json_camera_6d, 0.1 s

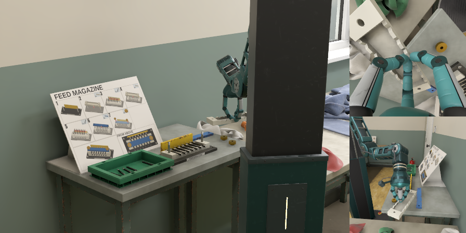R 247 5 2315, 1 96 27, -60 22 -77, 1, tips 0 -6 151, 11 7 151, -5 3 151. Base. Camera 707, 0 -96 -27
{"arm": {"position": [0.247, 0.005, 2.315], "rotation": [0.799, 0.156, -0.581, -0.602, 0.219, -0.768], "gripper": 0.001, "thumb": [0.000, -0.006, 0.151], "index": [0.011, 0.007, 0.151], "middle": [-0.005, 0.003, 0.151]}, "base": [0.000, 0.000, 0.000]}

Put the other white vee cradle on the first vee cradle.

{"arm": {"position": [0.220, -0.005, 2.269], "rotation": [0.839, 0.140, -0.526, -0.544, 0.229, -0.807], "gripper": 0.019, "thumb": [0.000, 0.014, 0.138], "index": [-0.015, -0.008, 0.132], "middle": [0.020, -0.011, 0.130]}, "base": [0.000, 0.000, 0.000]}
